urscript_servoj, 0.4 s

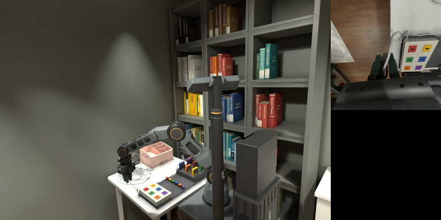R joints -38 34 82 0 64 32, 472 326 153, 1 0 -100, 12 -99 0, 15. Torso joints 401. Base. Camera -495 832 762, 74 -65 -18, -67 -74 -6
servoj([-0.6708, 0.5918, 1.4285, -0.0072, 1.1104, 0.5539])
rq_move(215)
set_torso([0.401])
set_base([0.000, 0.000, 0.0000])

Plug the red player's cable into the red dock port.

servoj([-0.5669, 0.4117, 1.8076, -0.0126, 0.9138, 0.5773])
rq_move(240)
set_base([0.000, 0.000, -0.0003])
